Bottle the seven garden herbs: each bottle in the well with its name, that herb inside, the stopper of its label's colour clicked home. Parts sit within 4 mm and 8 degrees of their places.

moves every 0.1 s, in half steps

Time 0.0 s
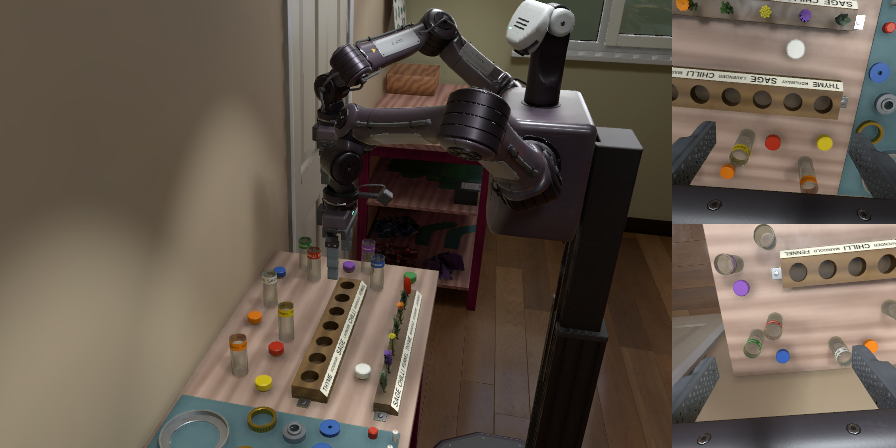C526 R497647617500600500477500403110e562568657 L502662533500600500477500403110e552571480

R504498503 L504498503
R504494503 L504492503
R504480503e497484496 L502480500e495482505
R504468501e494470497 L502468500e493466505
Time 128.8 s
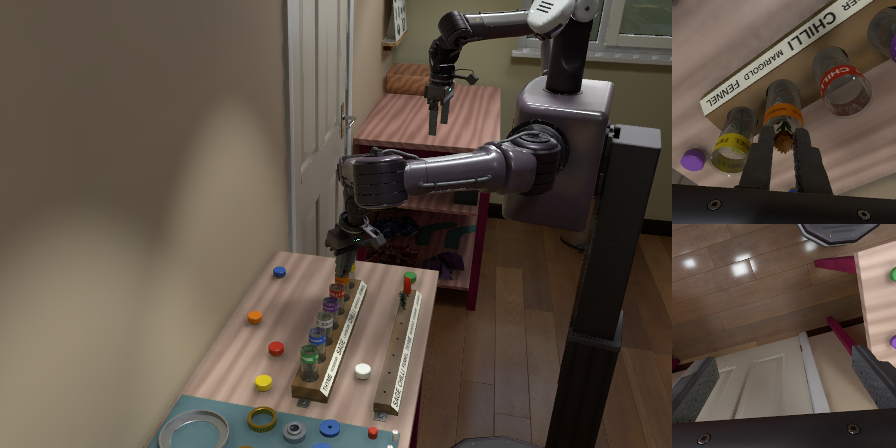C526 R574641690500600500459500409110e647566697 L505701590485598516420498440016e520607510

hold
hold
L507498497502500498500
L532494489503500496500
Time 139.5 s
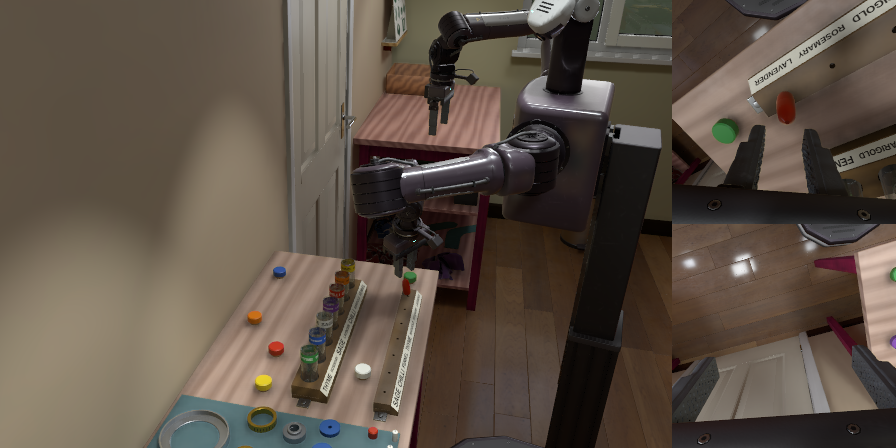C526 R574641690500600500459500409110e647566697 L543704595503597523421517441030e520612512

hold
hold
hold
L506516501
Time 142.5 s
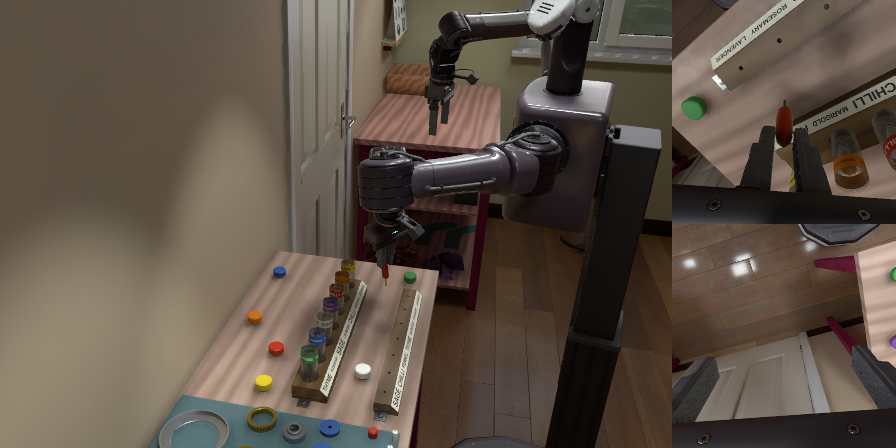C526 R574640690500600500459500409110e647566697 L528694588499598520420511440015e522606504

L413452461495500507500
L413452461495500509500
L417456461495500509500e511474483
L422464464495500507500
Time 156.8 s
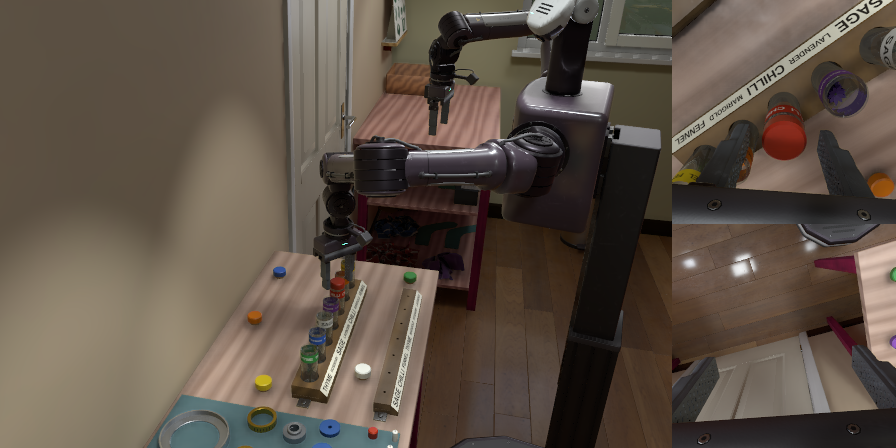C526 R574640690500600500459500409110e647567697 L501700575500600500420500440056e520601509

L516468444
L525492415
L529514397
L532528396
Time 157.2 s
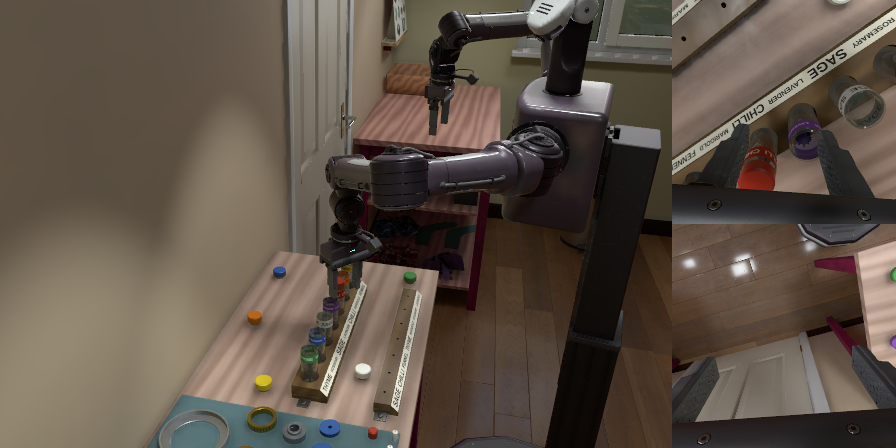C526 R574640689500600500459500409110e648567697 L506697558500600500420500440056e528601492

L529540403e552518425
L526552409e550518439
L525560417500500500500
L526566423
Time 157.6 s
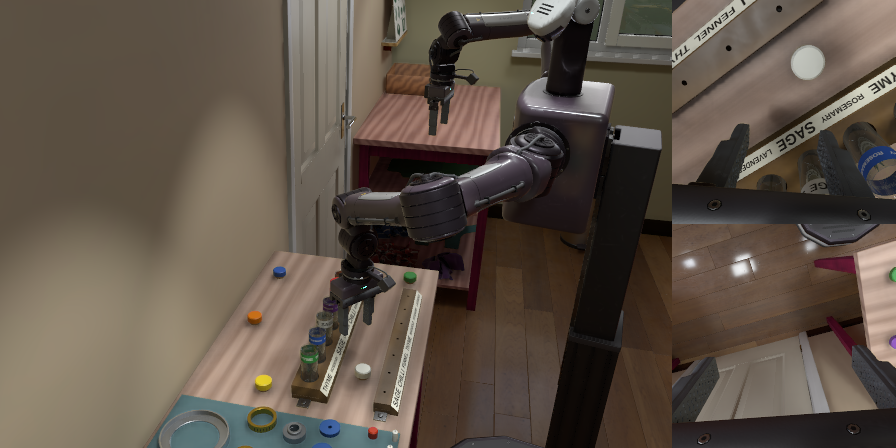C526 R573640689500600500459500409110e647567696 L512709537500600500420500440056e540606477

L520562434
L516552450
L511534467
hold
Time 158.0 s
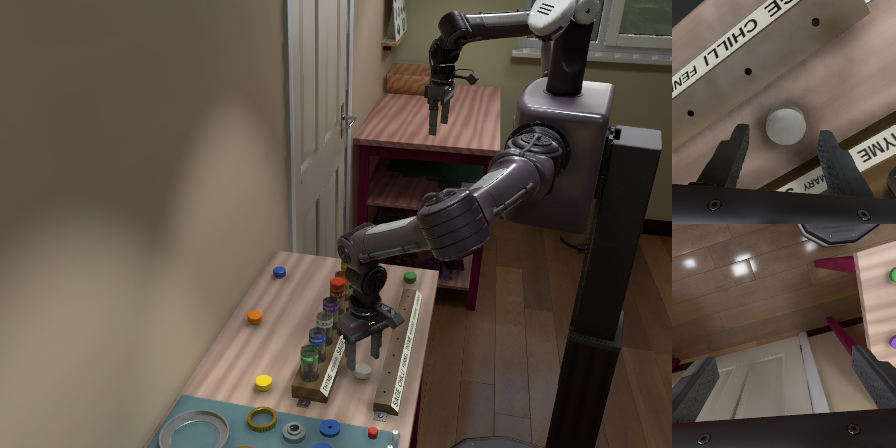C526 R573640689500600500459500409110e647567697 L515720526500600500420500440056e546609472

L502500498
hold
hold
hold
L502498500
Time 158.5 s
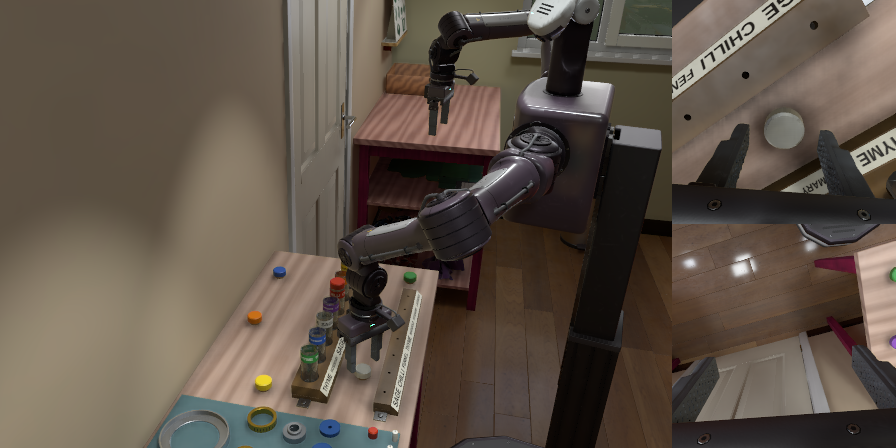C526 R573640689500600500459500409110e647567696 L515721525500600500420500440056e546609472

L501498504
hold
hold
hold
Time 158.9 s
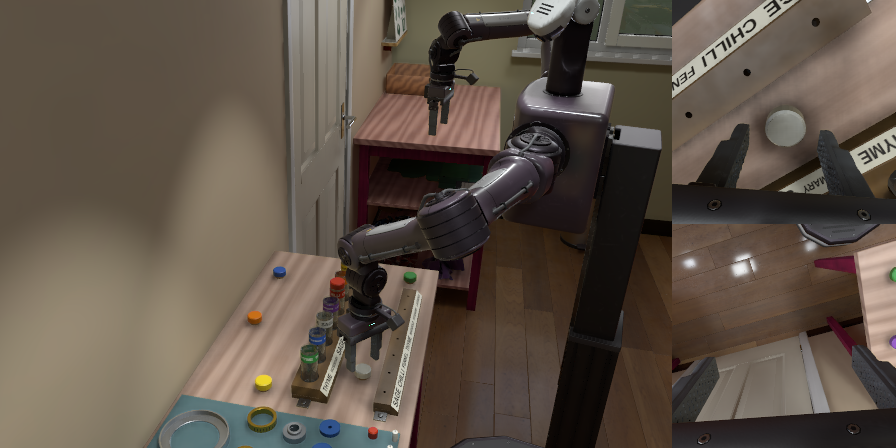C526 R573640689500600500459500409110e647567696 L515721526500600500420500440056e546609472

L502512498500502500500
L502522498
L500522498e493512509
L502518498e495514505
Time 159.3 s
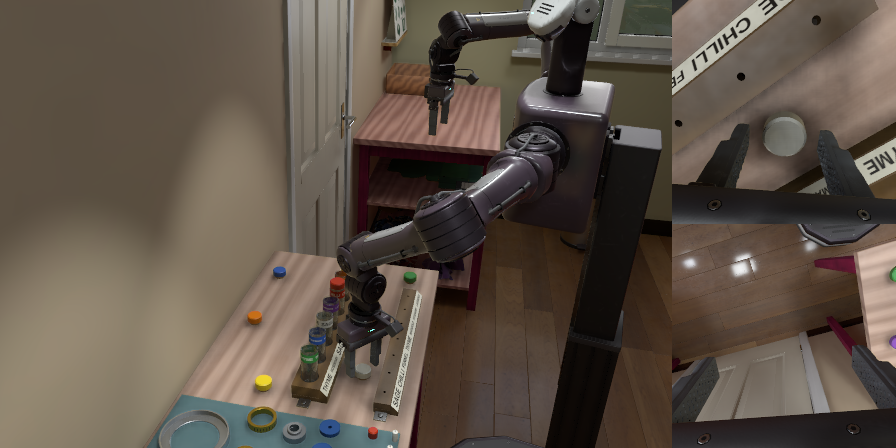C526 R573640689500600500459500409110e647566697 L515725526500600500420500441056e545611473

hold
hold
hold
hold
L502500500500500500460
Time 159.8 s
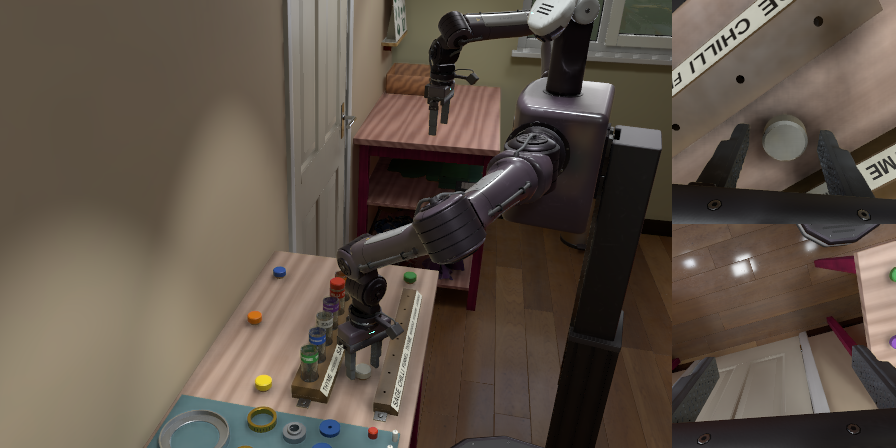C526 R574640689500600500459500409110e647567696 L515726526500600500420500441056e545612473

L502500500500500500460
L502498498500500500460
hold
L502498500500500500460
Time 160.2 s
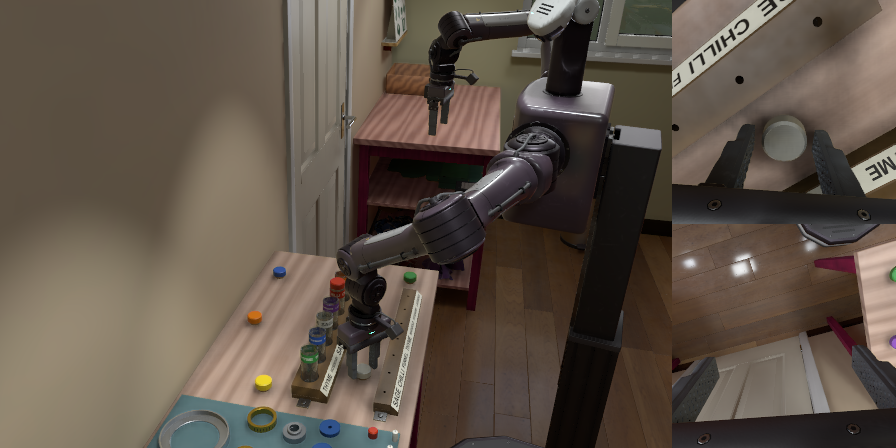C526 R573640689500600500459500409110e647567696 L515726525500600500420500441040e545612473

L502500500500500500460
hold
hold
L500494500
L495470505
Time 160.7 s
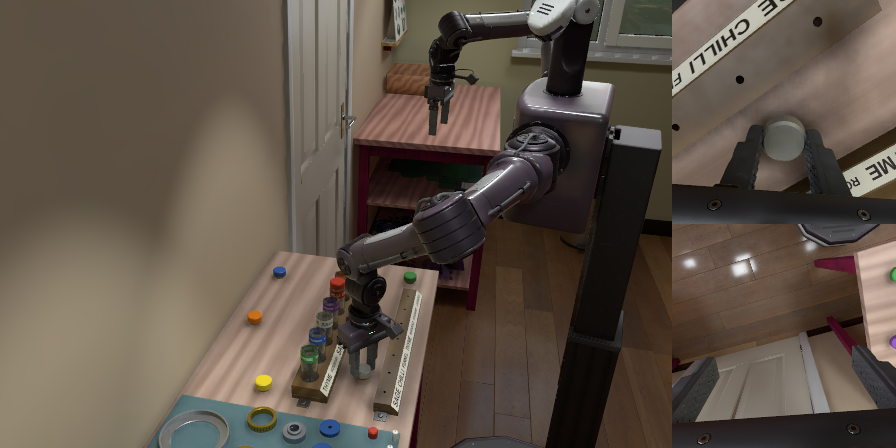C526 R573640689500600500459500409110e647567696 L515725526500600500420500441034e545612473

L490440513
L481422521
L469414532
L462414539
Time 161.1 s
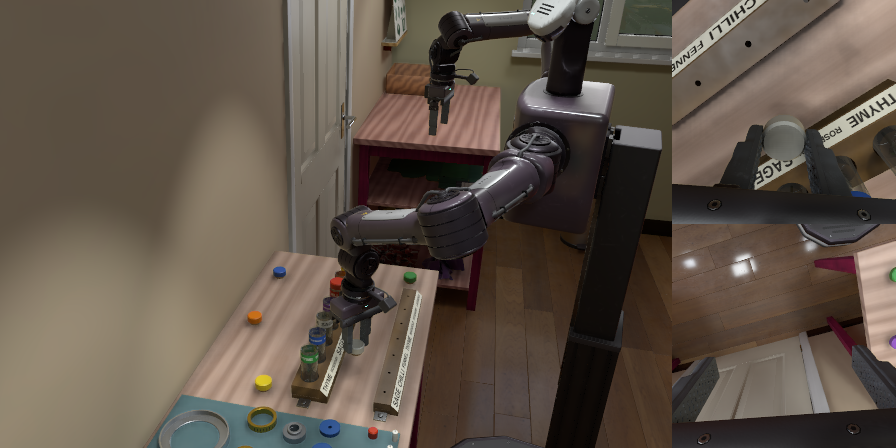C526 R574640689500600500459500409110e647567696 L510710530500600500420500441034e545609473

L457420542
L450442549
L443466554
L452488548e451484557
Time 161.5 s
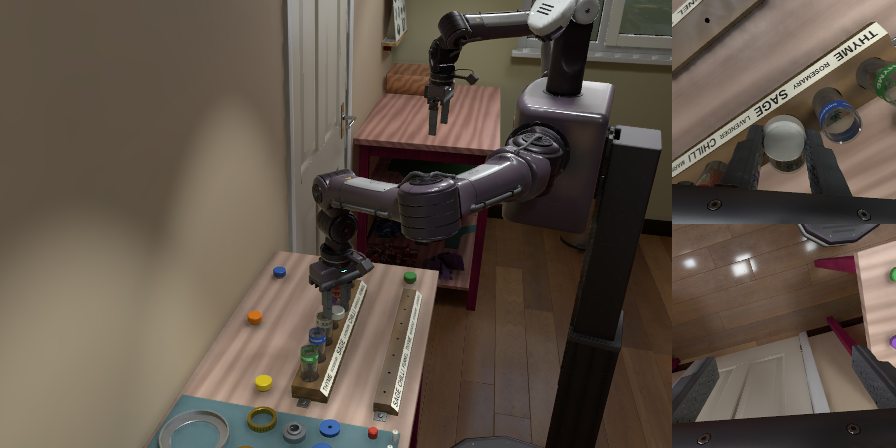C526 R573640689500600500459500409110e647567696 L499697541500600500420500441034e536606482

L467500533e465488545
R504500499 L483502516e482498526
hold
hold
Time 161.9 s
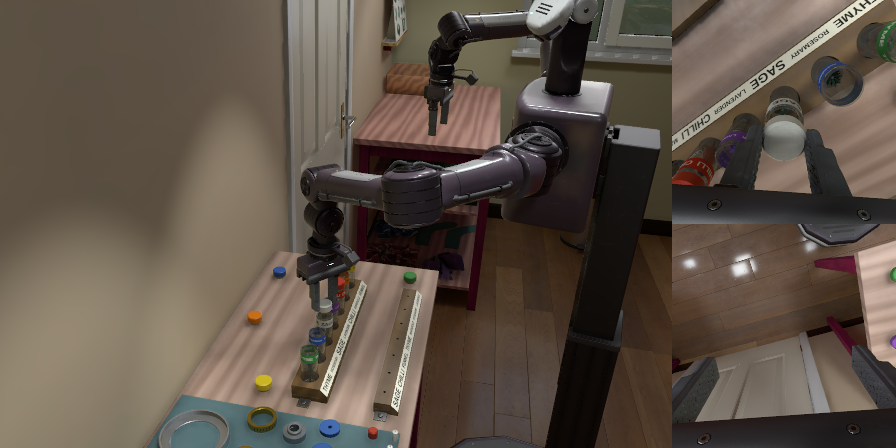C526 R573641689500600500459500409110e647567697 L494697546500600500420500441034e532604487

hold
hold
hold
L500500500
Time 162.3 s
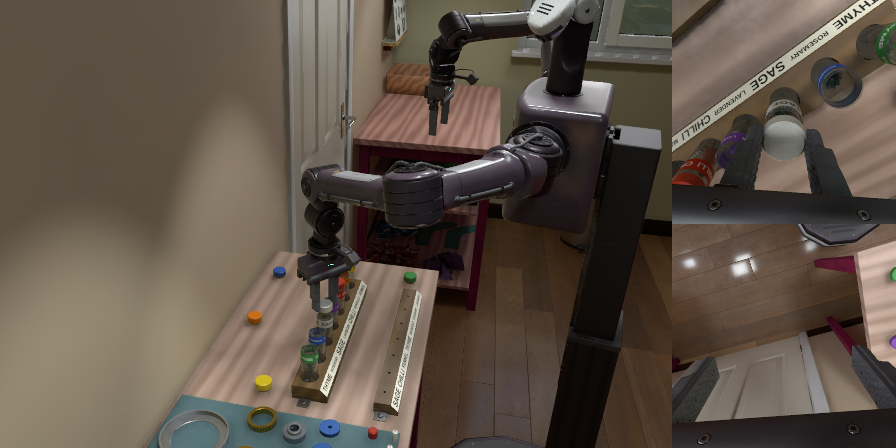C526 R573640689500600500459500409110e647567697 L494697546500600500420500441034e532604487

hold
hold
hold
L504504499
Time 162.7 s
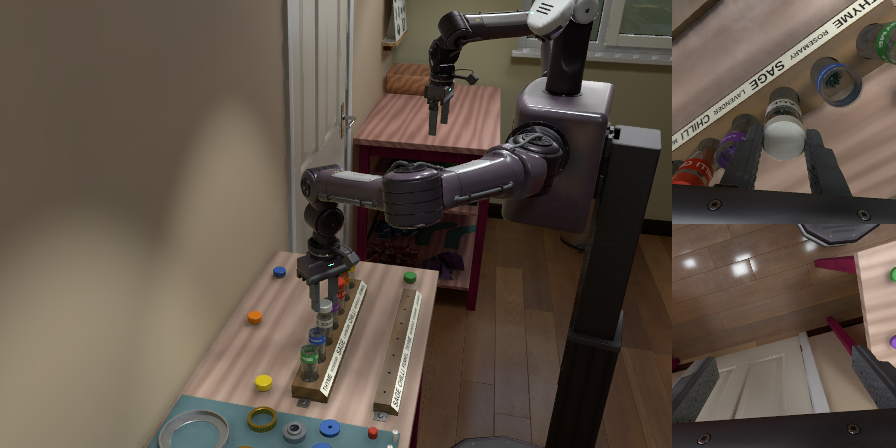C526 R573641689500600500459500409110e647567697 L494697546500600500420500441034e532604487

L504510499
L504514499
L502516498
L502520500
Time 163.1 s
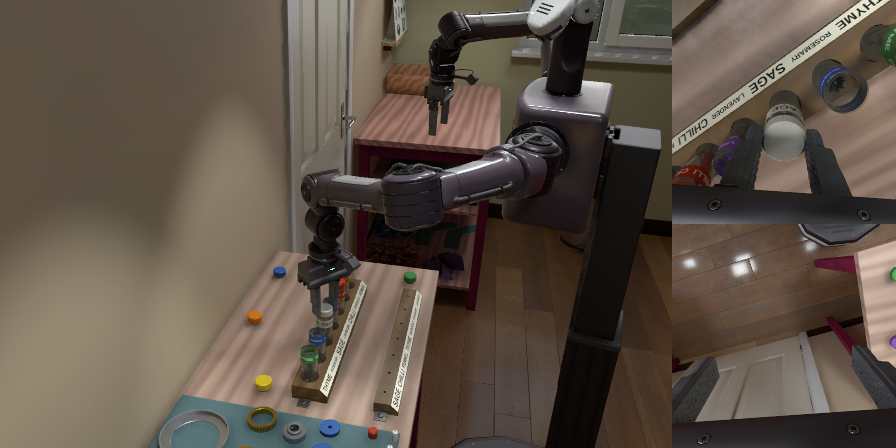C526 R573641689500600500459500409110e647567697 L494700545500600500420500441034e531605487

L502522500
L504532499
L504542499500500500500
L503542496
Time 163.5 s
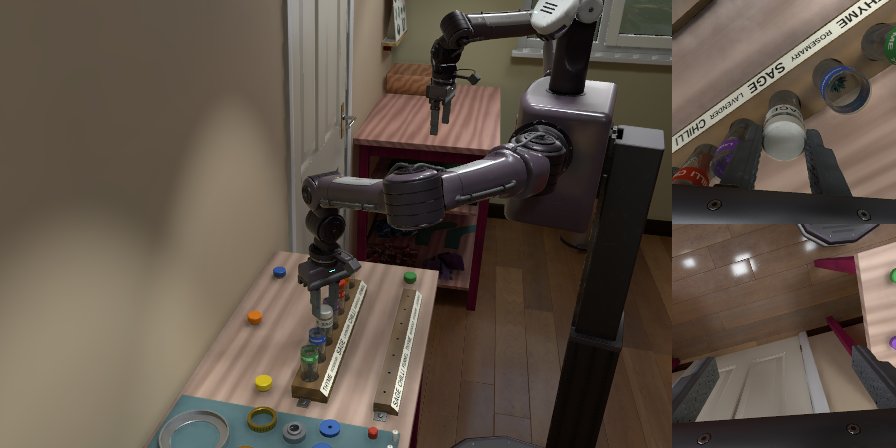C526 R574640689500600500459500409110e647566697 L494701546499600500420499440034e531606488

L494502497
hold
L496504499
hold
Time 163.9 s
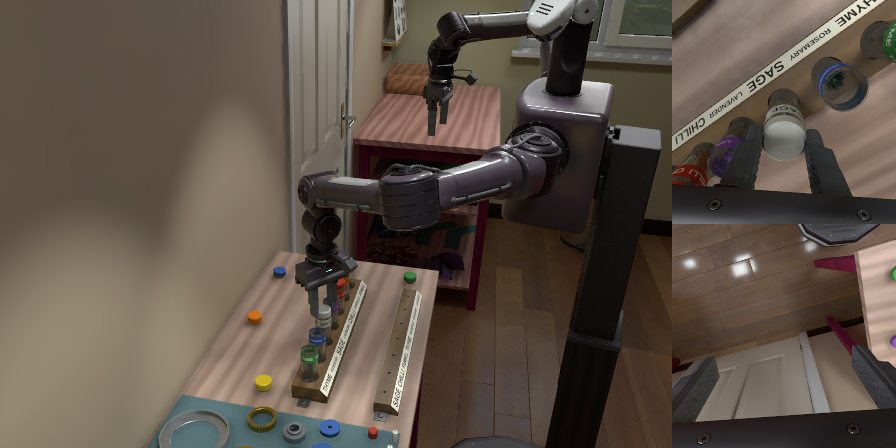C526 R573641690500600500459500409110e647566696 L493701546502600500420501441034e531606488

hold
L502502498
hold
hold
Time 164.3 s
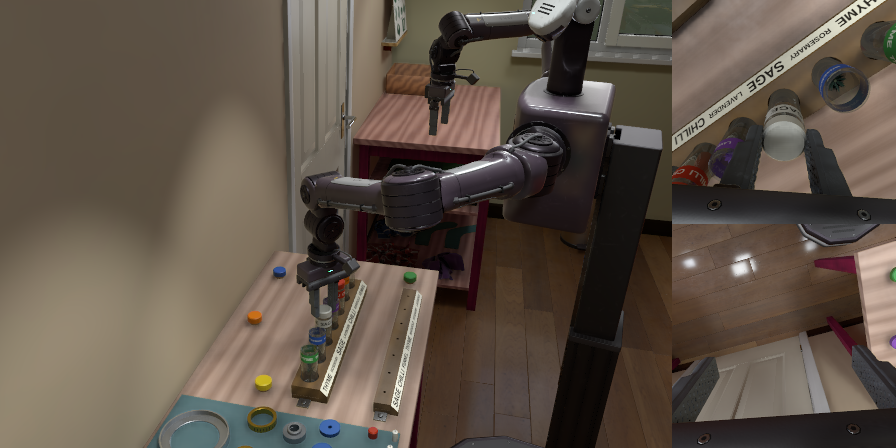C526 R574640689500600500459500409110e647567697 L494701546500600500420500440034e531606488

hold
L501492506490500499500
L501482510482500495500e469482548
L499484510e478482537
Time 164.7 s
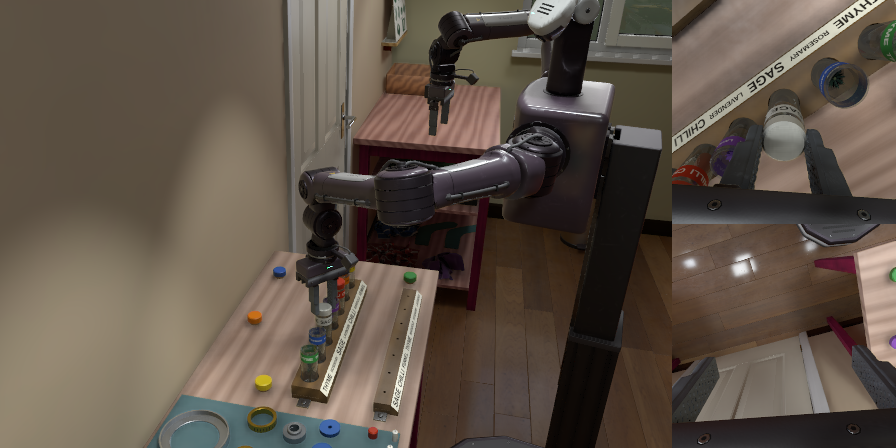C526 R573640689500600500459500409110e647566697 L493699547502600494420498441034e528604493

L501492504496500499500
hold
hold
hold
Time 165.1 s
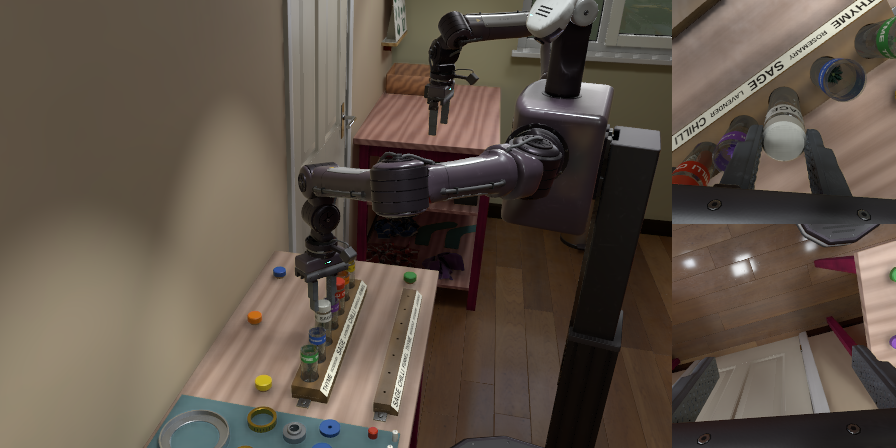C526 R574640689500600500459500409110e648567696 L493698547502600492420497441034e527603494

hold
L502500500
hold
hold
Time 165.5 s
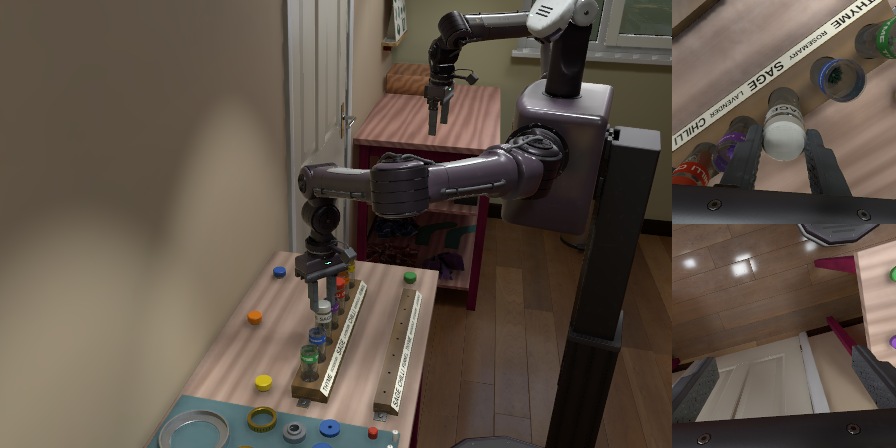C526 R573641689500600500459500409110e647567696 L493699547502600492420497441034e527603494

hold
Re493490503 L505504495506500501500e503494494
L505510493510500501500
L506512489512500504500
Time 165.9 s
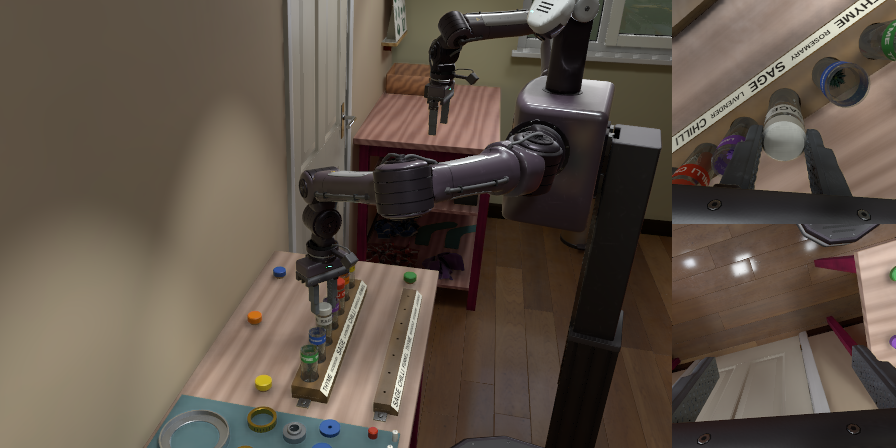C526 R573641689500600500459500409110e647566697 L494700547501600497420499441034e528603492

L505508491510500503500
L503500494
L502500498502500500500
hold
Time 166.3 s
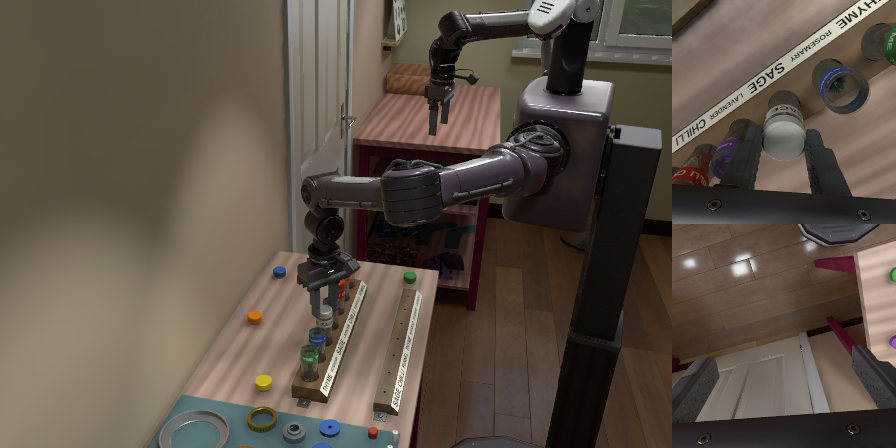C526 R573640689500600500459500409110e647566697 L494701545500600500420500440034e531604488

hold
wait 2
L502500498500500500522
hold
hold
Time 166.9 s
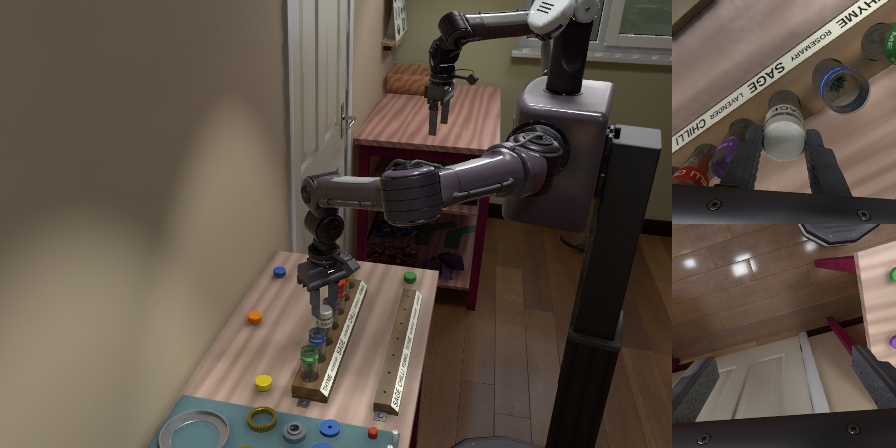C526 R573641689500600500459500409110e647566697 L494701546500600500420500441034e531604488

hold
hold
hold
L500492498
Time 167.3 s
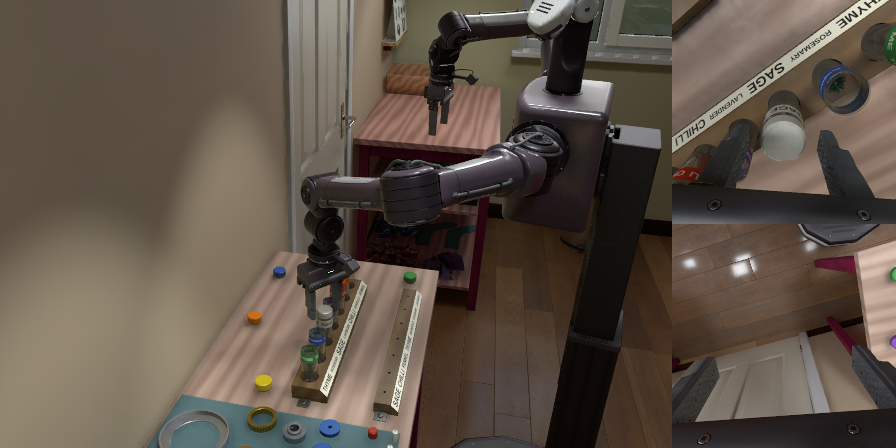C526 R573641689500600500459500409110e647566697 L494701545500600500420500441056e531604488

L493466491
L481446479
L456456455
L435484436
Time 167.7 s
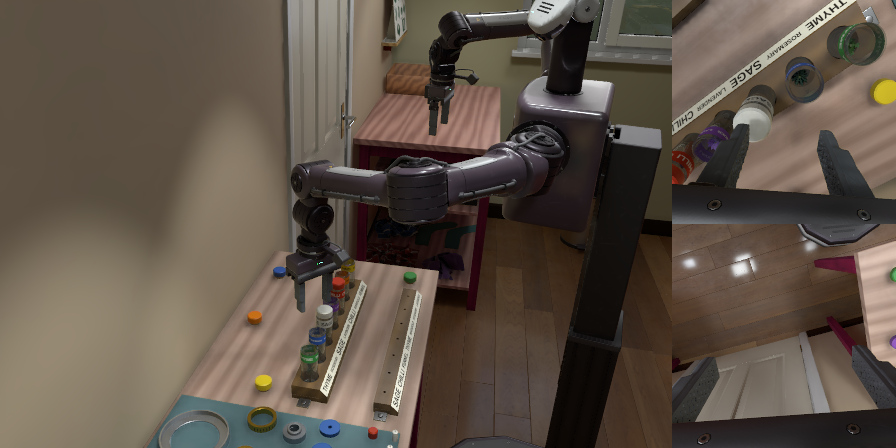C526 R574641689500600500459500409110e647566697 L486692538500600500420500441056e533602485

L426512428
L427534431
L436554438e480510527
L445570447
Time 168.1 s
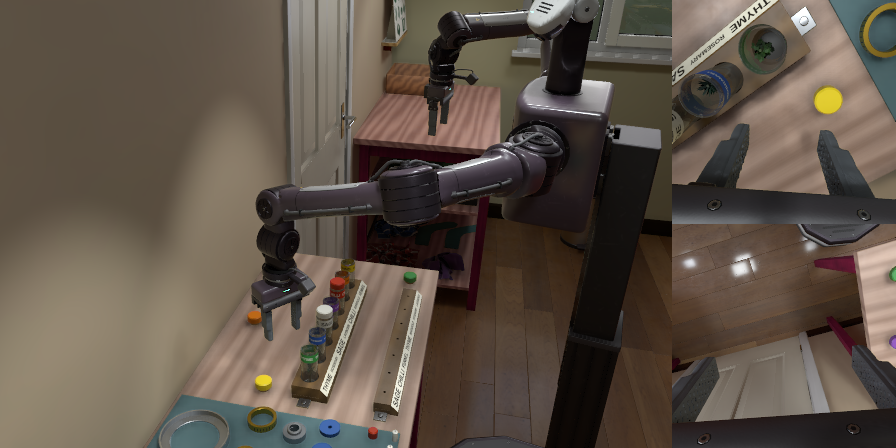C526 R573640689500600500459500409110e647566697 L471702524501600501420501440056e531604488

L452578454
L463580460
L476570474
L486554486
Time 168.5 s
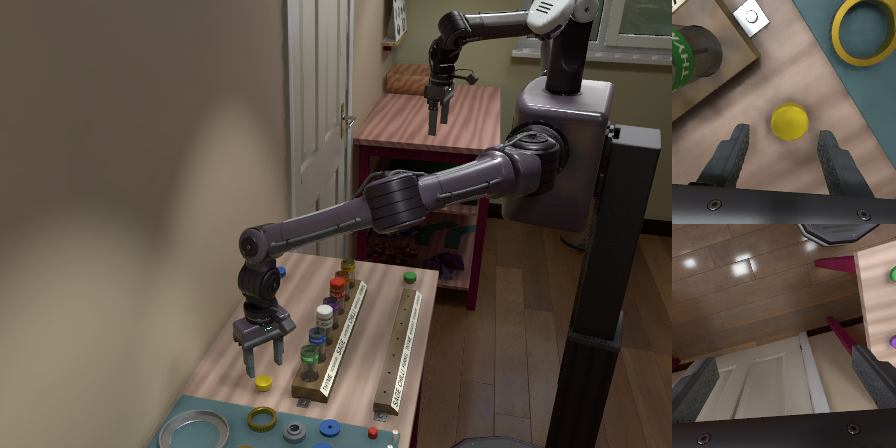C526 R573640689500600500459500409110e647566697 L463719516501600500420501441056e526611496

L497528495
L502506500
hold
hold
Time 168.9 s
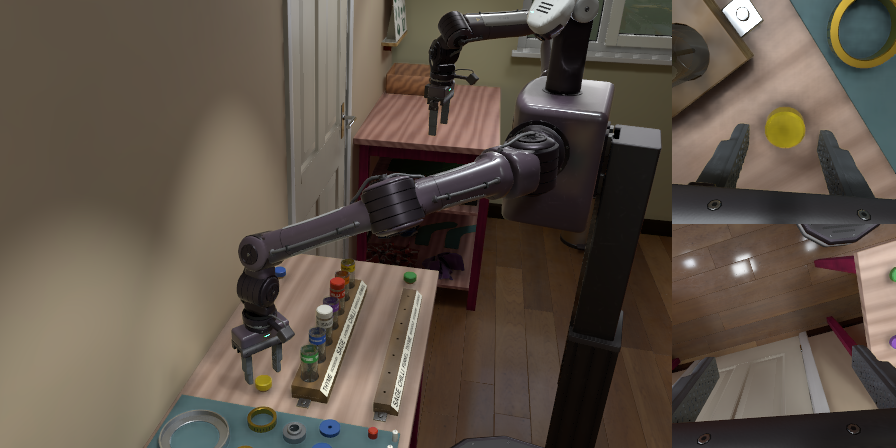C526 R573640689500600500459500409110e647566697 L462721516500600500420500441056e525613498

hold
hold
hold
L504496501
hold
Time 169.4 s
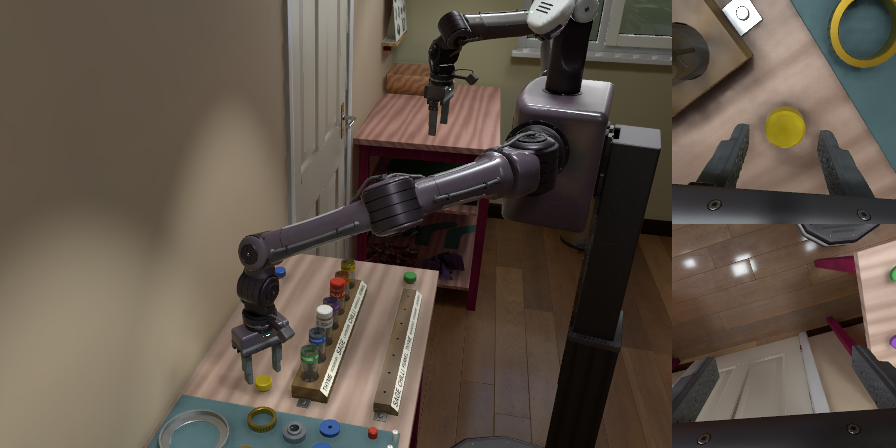C526 R573641689500600500459500409110e647566697 L462721516500600500420500441056e525613498

hold
hold
L502500500
L502512500498498500500
L502522498
